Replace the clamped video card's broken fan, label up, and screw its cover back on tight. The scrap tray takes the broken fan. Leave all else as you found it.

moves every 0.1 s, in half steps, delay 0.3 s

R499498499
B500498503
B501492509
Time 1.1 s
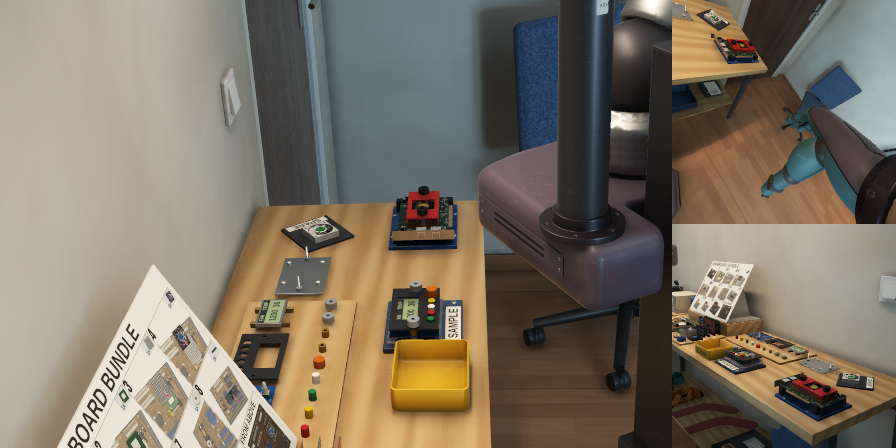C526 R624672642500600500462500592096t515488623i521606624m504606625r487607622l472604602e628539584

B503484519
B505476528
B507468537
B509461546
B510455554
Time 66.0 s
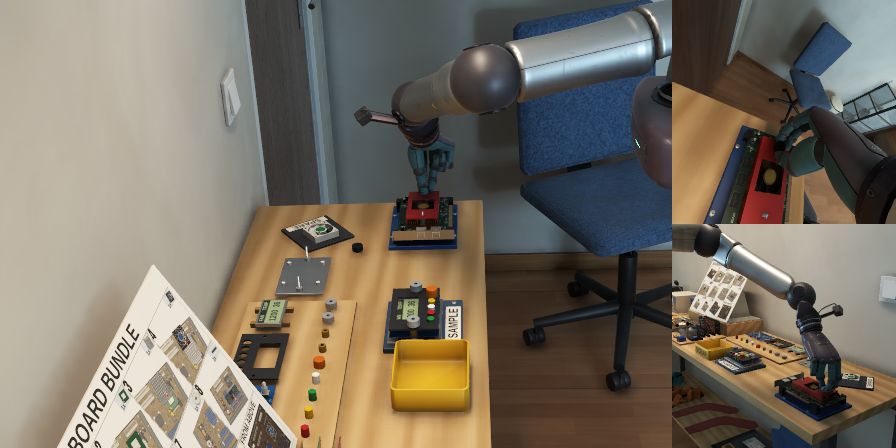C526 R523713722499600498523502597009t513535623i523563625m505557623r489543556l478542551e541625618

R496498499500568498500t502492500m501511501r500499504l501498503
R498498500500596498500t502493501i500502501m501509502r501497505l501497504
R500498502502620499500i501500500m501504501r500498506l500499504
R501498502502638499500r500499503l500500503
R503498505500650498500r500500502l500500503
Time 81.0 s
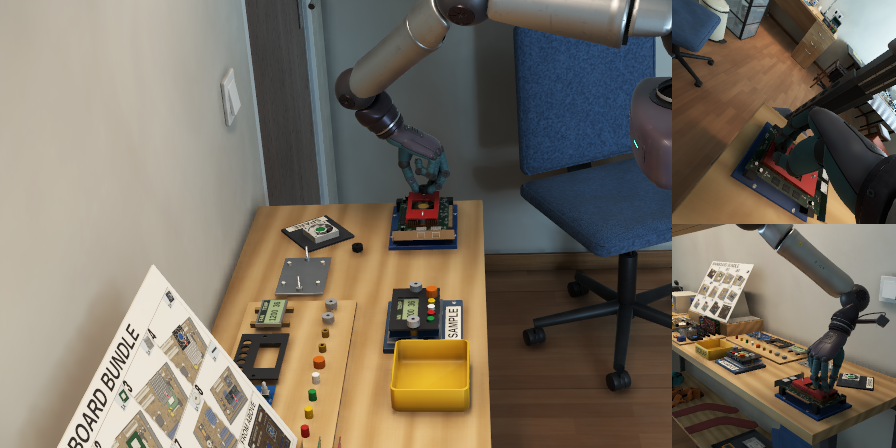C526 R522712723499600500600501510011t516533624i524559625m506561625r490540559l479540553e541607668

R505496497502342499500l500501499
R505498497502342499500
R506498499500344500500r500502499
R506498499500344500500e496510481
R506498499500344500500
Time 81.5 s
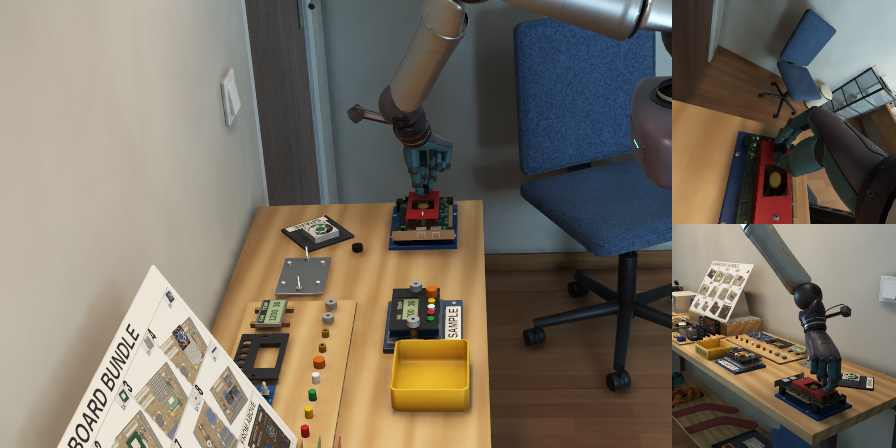C526 R522712723500600500534500594011t515533624i523559625m507560625r490541556l478541551e542593648

R506498499500344500500
R506498499500344500500e485556560
R506498501498344501500
R506498501498344501500e496558600
R505496503498344501500
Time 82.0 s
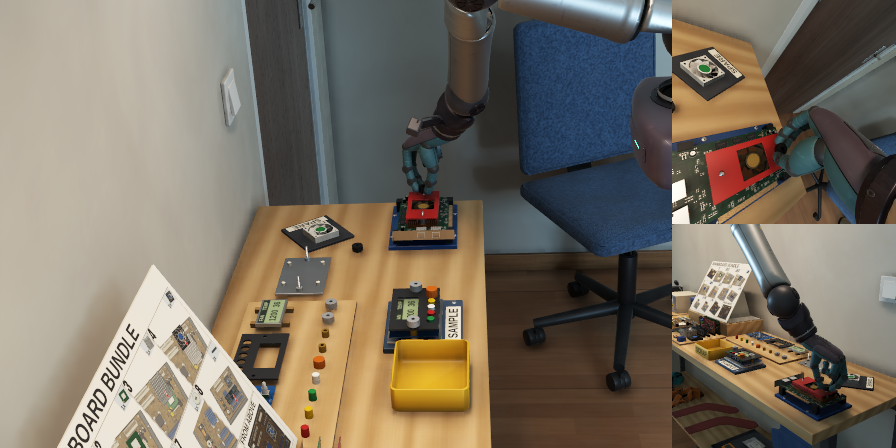C526 R522712722501600501430500571011t515533624i523558625m507560625r490543556l478542551e541595645

R505498503498344501500
R505498503498344501500e510570587
R503498505498344501500
R503498505498342500500
R501496504498342500500
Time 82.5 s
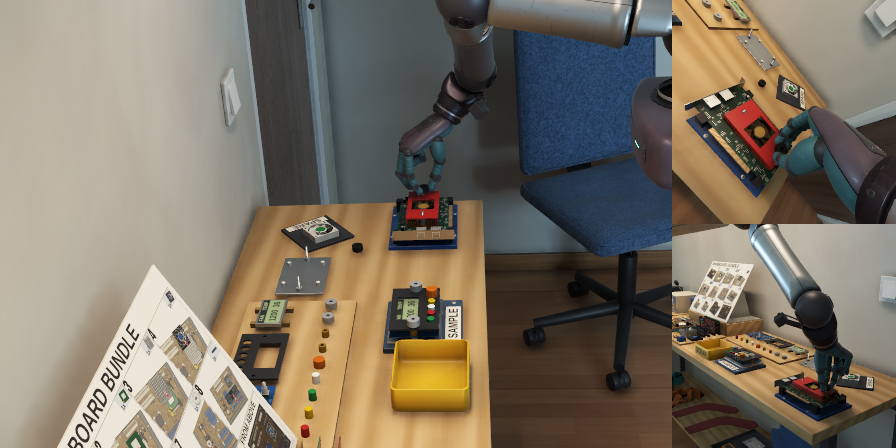C526 R523712723500600501405501468011t515533624i523558625m507560625r490543556l478542551e540606663

R501498502498344500500
R500498502498344500500
R500498500500344500500
R500498500500344500500
R500498498500344498500e483552434
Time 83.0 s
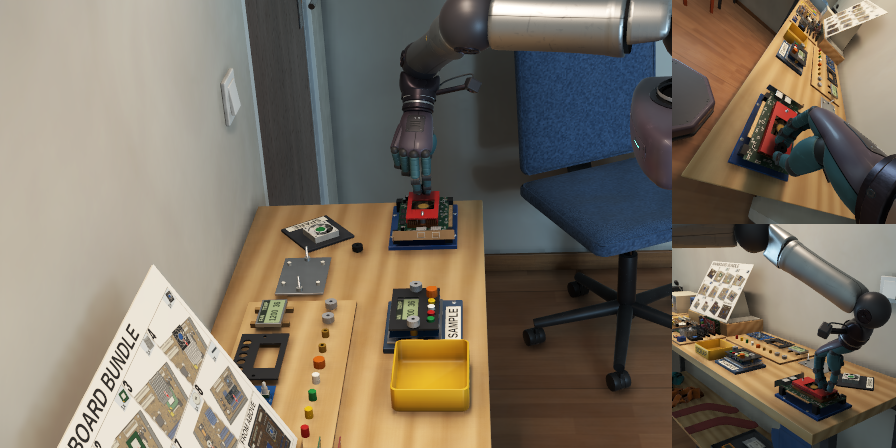C526 R523712723500600501488501401011t516534624i524559625m507561625r490543556l478542551e542621675

R499498498500344498500
R499498496500344498500
R501498496500344498500
R501498496500342498500
R501498496500342498500
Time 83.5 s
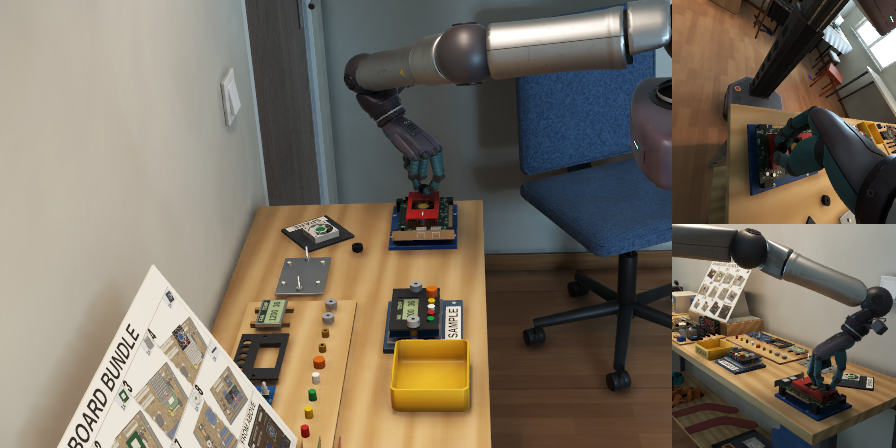C526 R522712723499600500584501446011t515534624i523559625m507561625r490543556l478542551e540631666

R503496497502342499500
R503496497502344499500
R505496497502352499500
R505498497504364499500
R506498499504378501500
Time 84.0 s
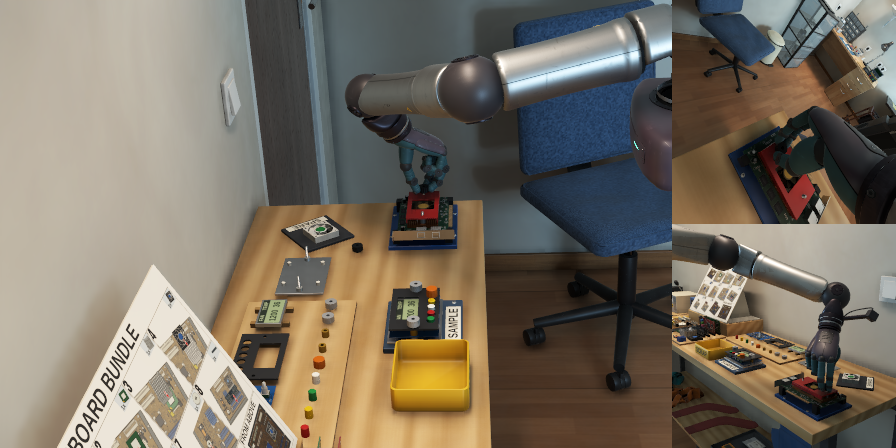C526 R522712723499600499585502553011t515534624i524559625m507561625r490543556l478542551e539634634

R506498499504396501500e494360525
R508498500504418501500e493332581
R506494499504448501500e497366580
Re502422552
R504492501e503466523
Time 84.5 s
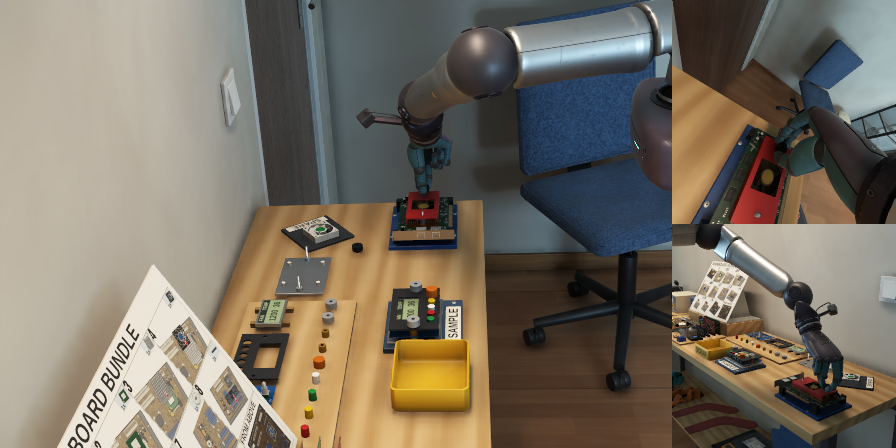C526 R522712722500600499516501599011t515535624i524559626m507562625r490543556l478542551e541619620

R504494501e502486511
Re501492504
hold
hold
hold
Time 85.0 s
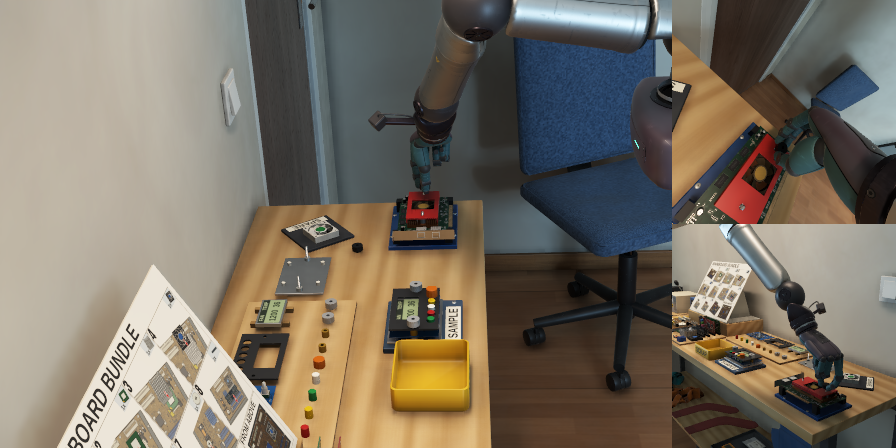C526 R523711722500600500493500600011t514535624i524559625m507562625r490543556l478542551e541601630

R502488500
R502478500500502500500
R503468495500510500500
R503468488498522500500
R501476471498552500500e510596401
R497486454500580500500e514630399
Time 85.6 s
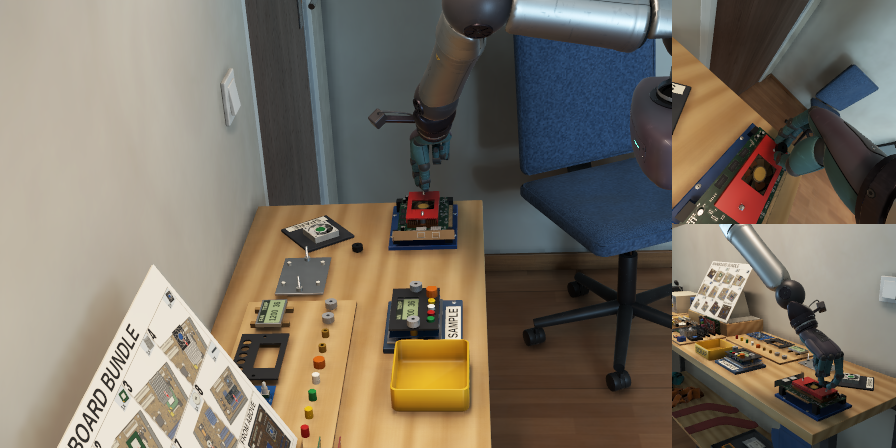C526 R523710722500600500493500600011t514535624i524559625m507562625r490543556l478542551e541600630

R494494431500610500500t503518494i498490496m499491496
R496496415502628499500
R496496396500642498500
R498498382500648498500
R496498371499650498500
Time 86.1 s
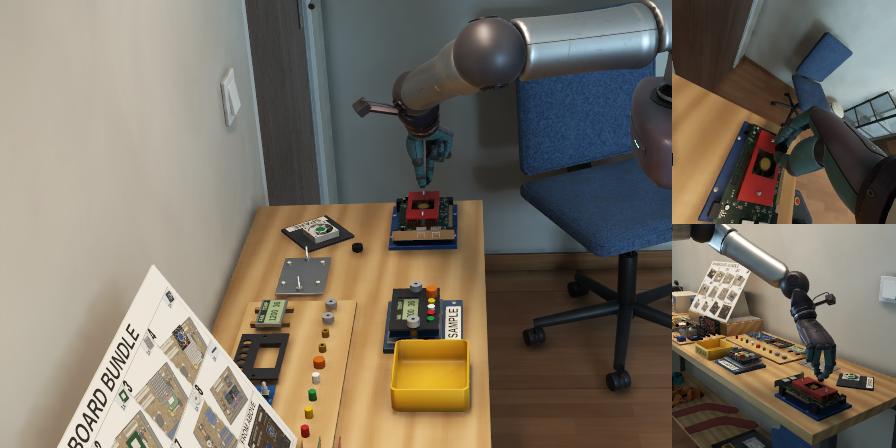C526 R522706715499600499533502594011t514534624i523559625m506562625r490543556l478542551e543617613

R495498367499650498500
R496500371497650497500
R496504382496650499500
R495520402496640499500
R495538420496626501500e487492536
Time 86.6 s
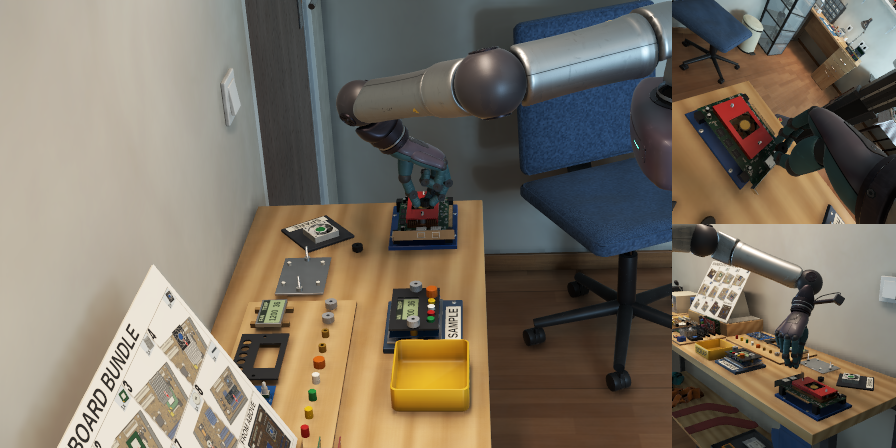C526 R521706691499600501598501519011t515534624i523559625m506561625r490543556l478542551e543624614

R497562444496596501500
R499580463496568501500
R500580482498538501500
R499568494
R500546498
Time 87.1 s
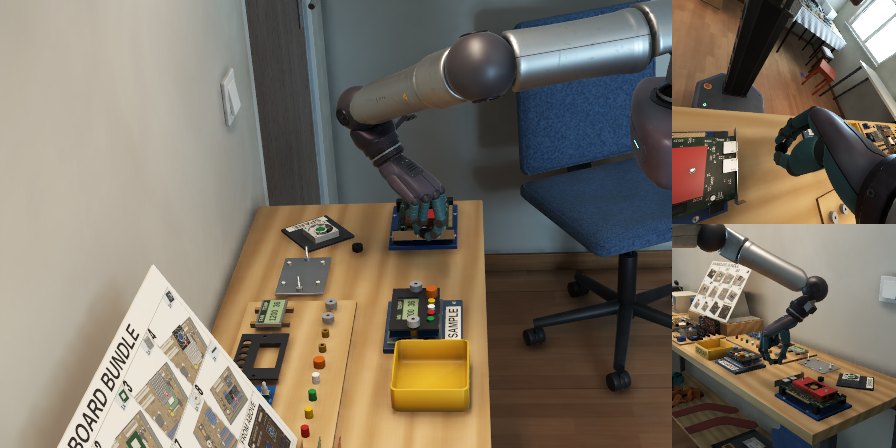C526 R520711671500600501573501432011t515534624i523559625m506561625r490543556l478542551e540621621

R502530500t503515495i499492497m500493497
R502514500t501506498i500497499m500497499
Rt500499500i500501500m500501500
Rt500497500i499503500m500503500
Rt500496500i499505500m500505500
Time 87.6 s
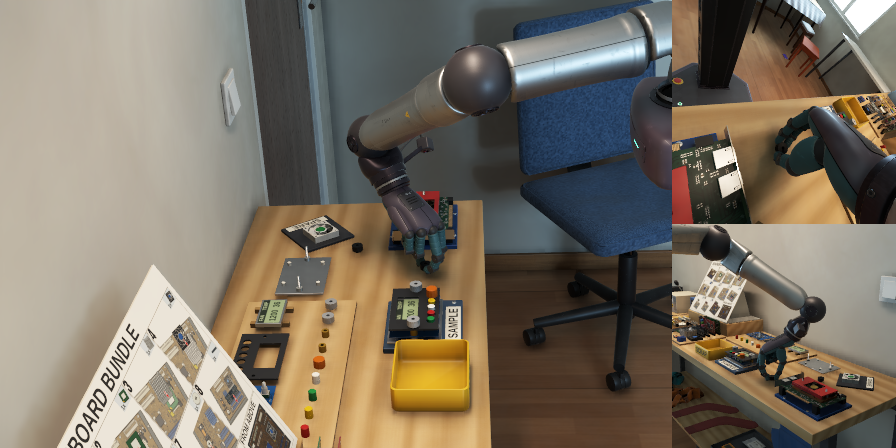C526 R519724668500600501561500421011t515534624i523559625m506561625r490543556l478542551e540628625

Rt500494500i500507500m500507500r500499502l500499501
Rm500503500r500498506l501498505
Rr500498504l500499504
Rr500497504l501499506
R502492500r500498504
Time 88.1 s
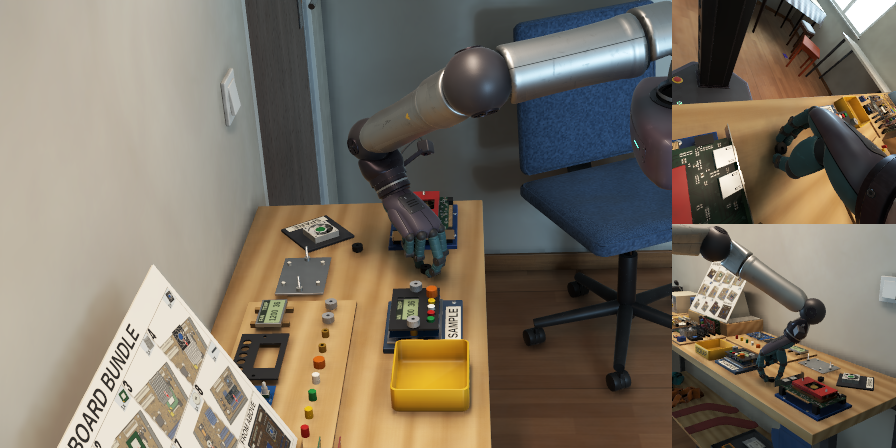C526 R519725668500600500561500421021t515529624i523564625m506567625r490543556l478541551e540628625

R502482500l501499504
R501462502500502502500l500500502
R503438505500506502500r500501502
R502418511498516500500t501489500i500511500m500511500
R504412519498536500500t501481500i500519500m500519500
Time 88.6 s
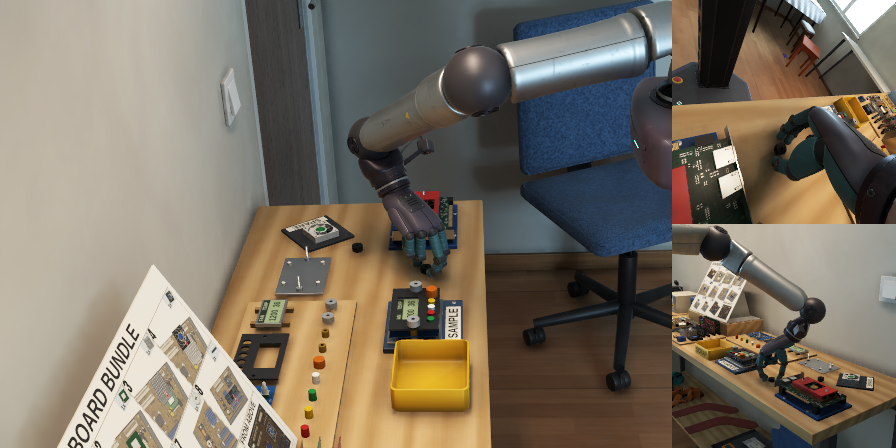C526 R519724668500600500561500421027t514526624i523568625m506567625r490539564l479539558e540627625

R504422534500562500500t500491500i500508500m500509500e495444530
R507446549500592500500t500488500i500511500m500511500e493454546
R506468567500614500500t500493500
R506484584498628500500
R507494598498634500500
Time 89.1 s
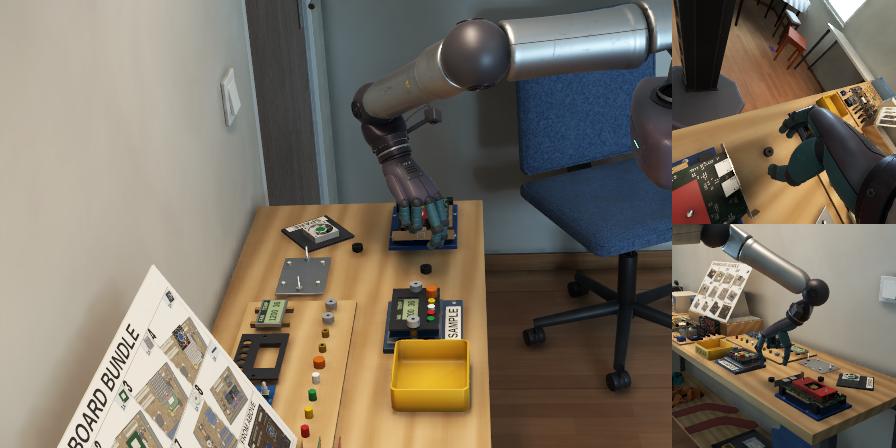C526 R519709671500600500546500411055t515512625i523582626m506582625r490540566l478539559e539617626

R507498609500636500500
R508498611500636500500e501474562
R509498607500636502500e504472544
R509498597500634502500e506472528
R507498582502628500500e507468506
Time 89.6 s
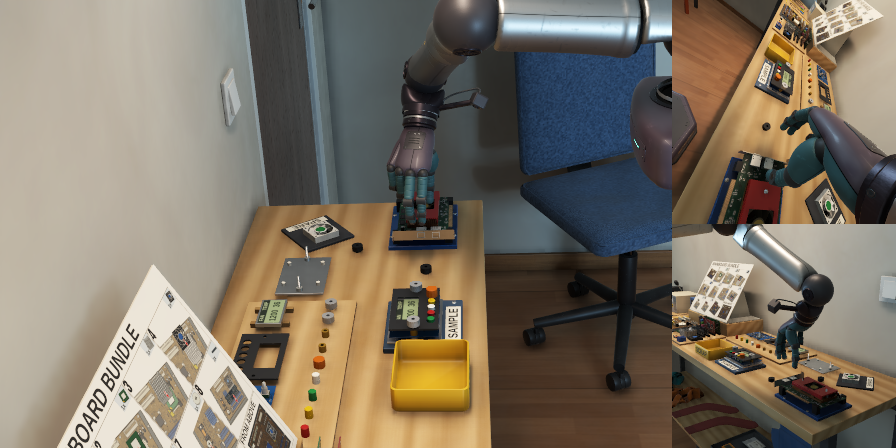C526 R520705688500600500459500409068t515505625i524588626m506588625r490540566l478539559e538609641

R507504565502614500500e505476489
R505514548502592500500e502488482
R505530532502566500500e499506487
R502548517500538500500e495526497
R502554507t500510500i500490500m500495500e493538504
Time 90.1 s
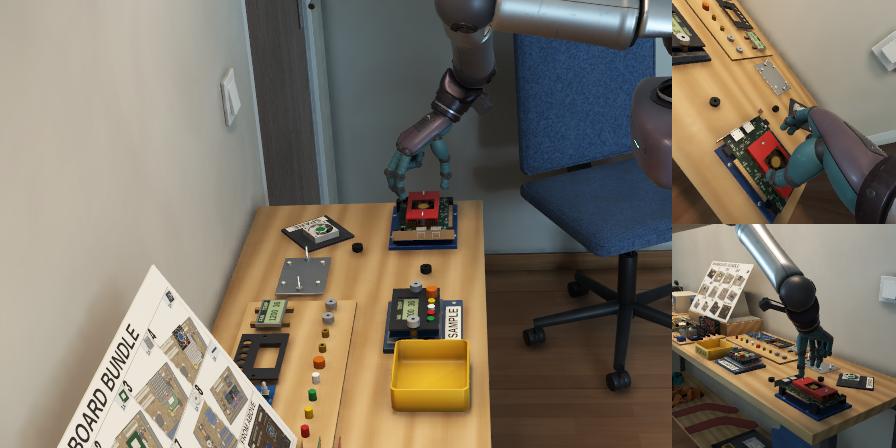C526 R521705707500600499402500480068t515505625i524588626m506588625r490540566l478539559e539603647

R501548502
R502532500t500504500i500496500m500495500
R502516500502500500500t500503500i500500499m500495500
R502508499t500499500m500495500
Rt500504500i500497500m500498500
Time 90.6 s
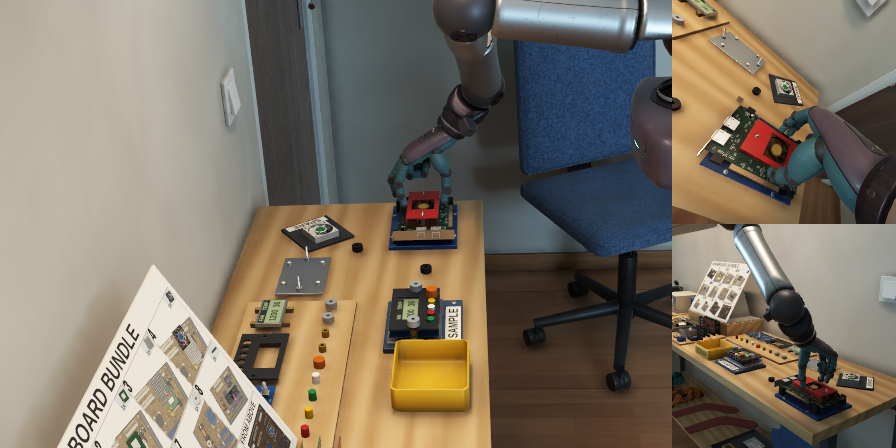C526 R522714712500600499400500510056t515512625i524581626m506585625r490540566l478539559e538607646

Rt501511499i500495500m500496499r500501498l501500498
Rt501518498i499492500m500494499r500500497
Rm500493499l501500497
R502490500t501518497i499490499m500491498r500500497
R502478500r500500497l500500498
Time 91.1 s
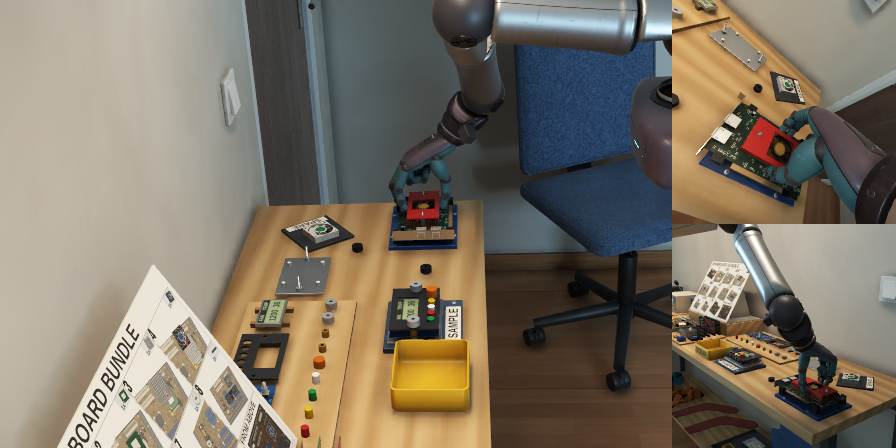C526 R521716712500600500400500510055t515512625i524582625m506582625r490540565l479539559e538609647

R500458498i500489499r500500497l500500498
R499442494r500500497l500500498
R491444477e510454467
R481458458i499490499r500501497l500501498e510464451
R466476428e511472429
